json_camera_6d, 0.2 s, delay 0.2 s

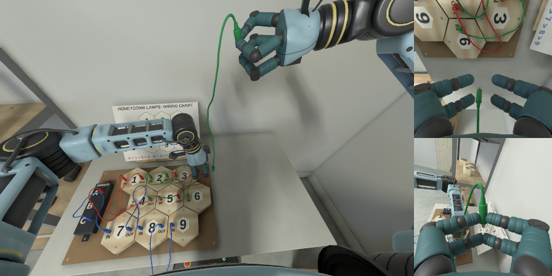R 51 -169 273, -93 4 37, 12 -91 41, 5, tips 18 -10 107, 19 11 107, -19 5 107, -19 -5 107. L -15 115 545, 22 63 74, -8 -74 66, 24, tips 19 20 109, 19 -20 109, -19 -20 109, -19 20 109. Base. Head -5 48. Camera 670, 0 -67 -74
{"right": {"position": [0.051, -0.169, 0.273], "rotation": [-0.349, -0.423, -0.836, 0.125, -0.905, 0.406], "gripper": 0.005, "thumb": [0.018, -0.010, 0.107], "index": [0.019, 0.011, 0.107], "middle": [-0.019, 0.005, 0.107], "ring": [-0.019, -0.005, 0.107]}, "left": {"position": [-0.015, 0.115, 0.545], "rotation": [-0.972, 0.208, 0.112, -0.083, -0.744, 0.663], "gripper": 0.024, "thumb": [0.019, 0.020, 0.109], "index": [0.019, -0.020, 0.109], "middle": [-0.019, -0.020, 0.109], "ring": [-0.019, 0.020, 0.109]}, "base": [0.000, 0.000, 0.000], "head": [-0.087, 0.837]}

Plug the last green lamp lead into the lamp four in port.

{"right": {"position": [0.051, -0.169, 0.273], "rotation": [-0.350, -0.423, -0.836, 0.125, -0.905, 0.406], "gripper": 0.000, "thumb": [0.018, -0.004, 0.104], "index": [0.019, 0.001, 0.100], "middle": [-0.019, -0.004, 0.099], "ring": [-0.019, 0.004, 0.099]}, "left": {"position": [0.007, 0.120, 0.541], "rotation": [-0.971, 0.211, 0.112, -0.091, -0.760, 0.644], "gripper": 0.014, "thumb": [0.019, 0.015, 0.109], "index": [0.019, -0.015, 0.109], "middle": [-0.019, -0.015, 0.109], "ring": [-0.019, 0.015, 0.109]}, "base": [0.000, 0.000, 0.000], "head": [-0.087, 0.837]}
